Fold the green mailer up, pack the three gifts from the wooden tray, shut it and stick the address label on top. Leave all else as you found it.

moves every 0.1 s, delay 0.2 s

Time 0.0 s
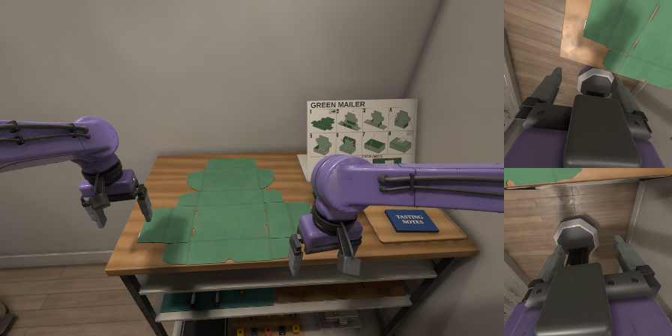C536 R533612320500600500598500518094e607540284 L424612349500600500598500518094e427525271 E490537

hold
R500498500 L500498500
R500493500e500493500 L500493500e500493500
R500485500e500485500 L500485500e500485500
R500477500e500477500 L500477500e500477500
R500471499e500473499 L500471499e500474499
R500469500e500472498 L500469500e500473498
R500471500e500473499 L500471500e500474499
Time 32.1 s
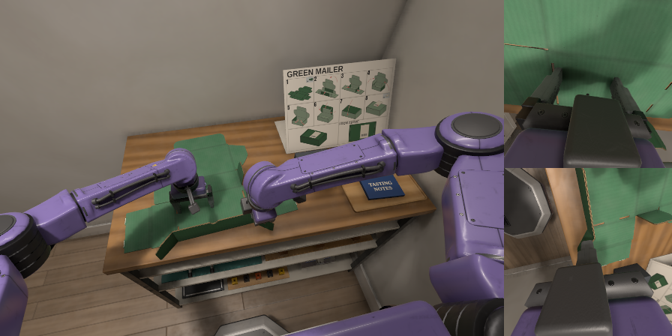C552 R505653326490597524475474593000e591573317 L454675347500600501598500520093e402596286 E488552

hold
hold
hold
R499516501
R499531500
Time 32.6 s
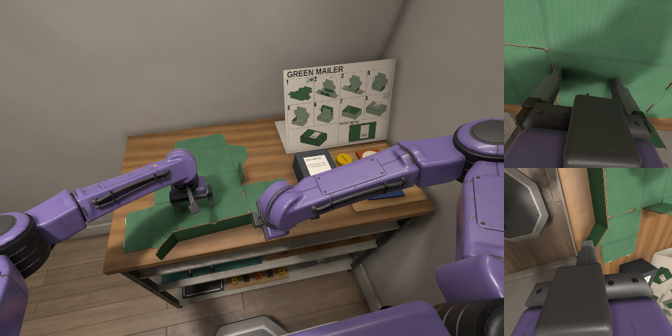C552 R507654323487596527476471593000e593573316 L454675347500600501598500520093e402596286 E488552

R499544500500499500500
R499543500e492526502
R499535501
R500525501500500500500
R504514507
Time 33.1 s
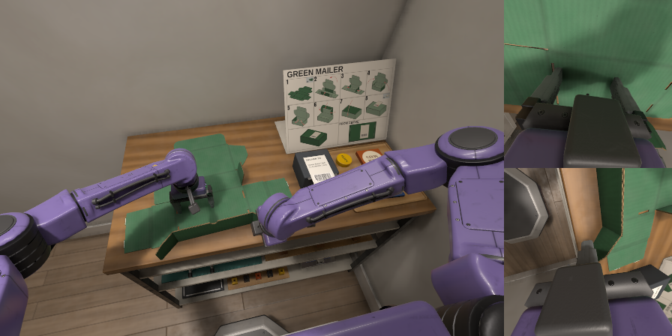C552 R507668322487596527476471593000e590582317 L454675347500600501598500520093e402596286 E488552

R509506514
R511502519
R511500521499500501500
R508501523
R505500523498500502500
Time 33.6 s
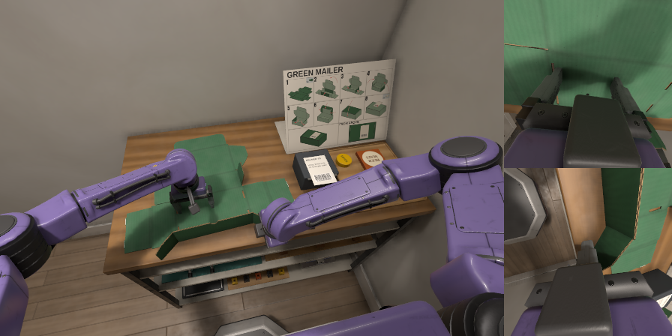C551 R510673326487596527476471592000e592582316 L454675347500600501598500520093e402596286 E488552

R501499523496500503500
R498498523494500504500e504498498
R492496525492499504500e498500501
R487495526490499504500
R480494524488498503500
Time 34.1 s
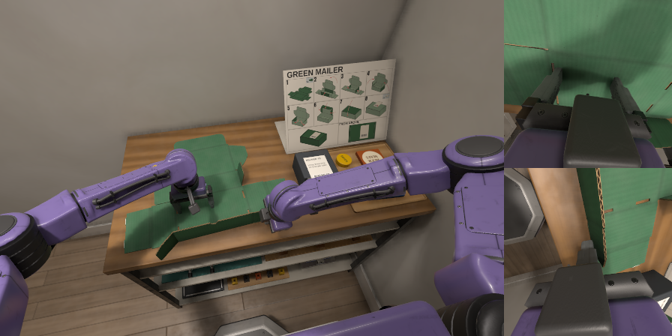C551 R512672336483596521477475594000e594581315 L454675347500600501598500520093e402596286 E488552

R475495520487498500500
R470498513485498495500
R468501506484498491500
R468505498482498489500
R469506491482498489500e446510511
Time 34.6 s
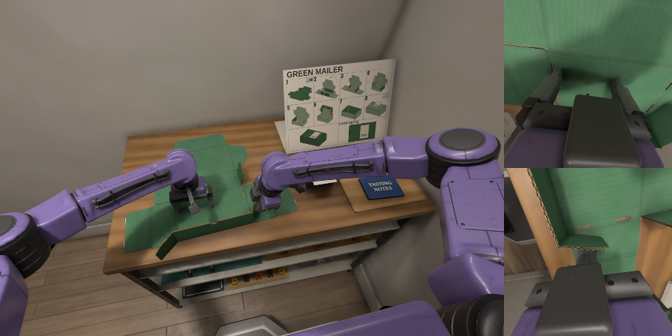C552 R502670344484599501474495596000e580580321 L453675347500600501598500520093e401596286 E488552

R472507484484498490500e453512506
R476505480487498492500e464511502
R485504484492499495500e477505501
R493501495e490502500
R496495514
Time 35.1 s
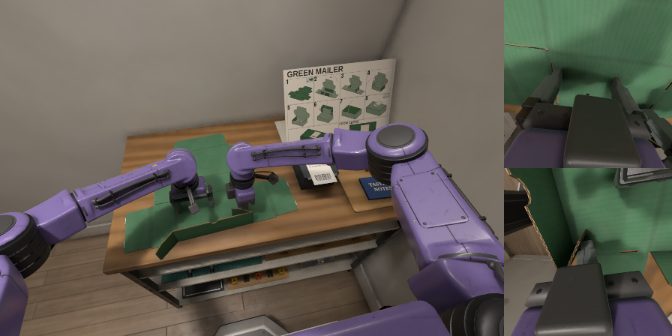C552 R490672338499597477472522593000e561584324 L454675347500600501598500520093e402596286 E488552

R495485530502501501510
R499471536505504501507
R508460533508510501510e515475502
R519458525508522499500e529470500 Le501506499
R527464517505533498528e534469497
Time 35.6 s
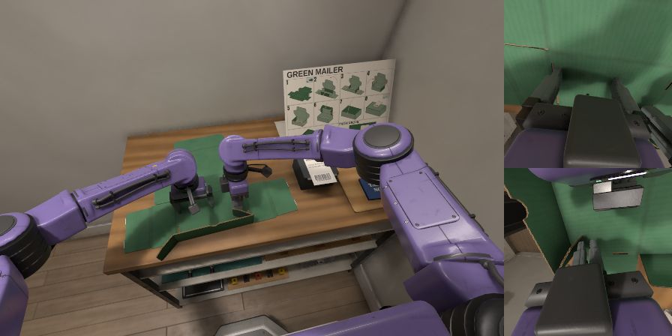C552 R488665346499598479475520595004e560579325 L454675347500600501598500520093e402596286 E488552

R498504500499498500500 L500501502500500500500
hold
L500501502
R496502501
hold
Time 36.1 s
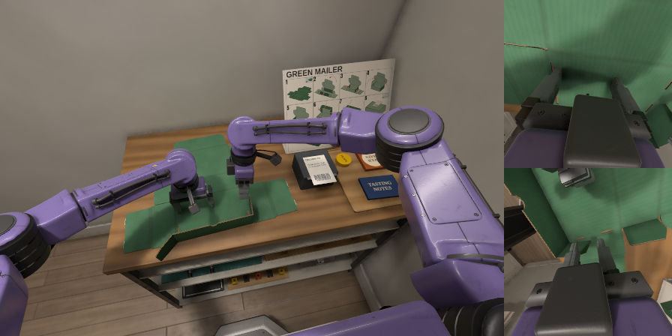C552 R491660349497598482483517597036e562576324 L454675347500600500598500520094e402595286 E488552

hold
hold
R504488502501508499500e510495499
R511476503501518499505e519485498
R519473505502529498500e525480497
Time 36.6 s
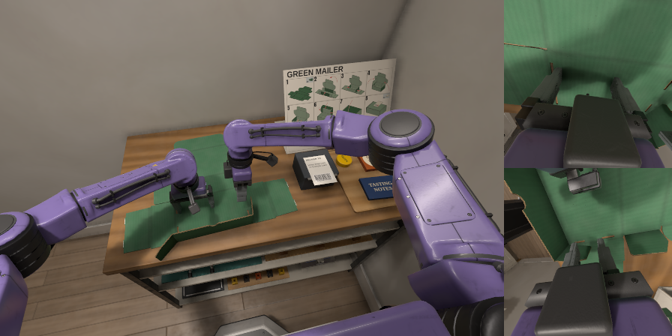C552 R491660349497598482482517597036e563575324 L454675347500600500598500520094e402595286 E488552

R525483505501535497517
R528493505501538497500
R530498505502539497531
R531502505502539497500e526487492
R532504505502540496535e523489492
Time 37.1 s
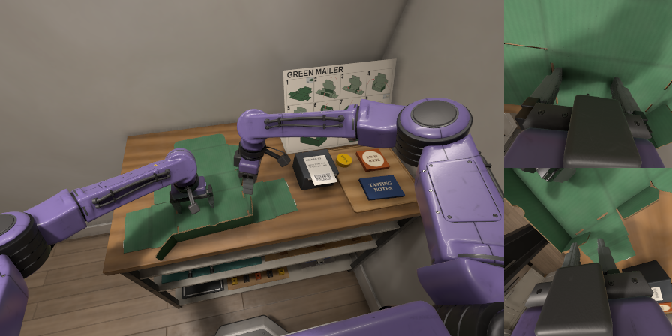C552 R500652352494599487530514594036e575567322 L454675347500600500598500520094e402595286 E488552

R532506505501540497500e522492492
R532507505502539497513e520492492
R532515505502539497500
R531525504502537497500
R525538504501530497500 L500504500
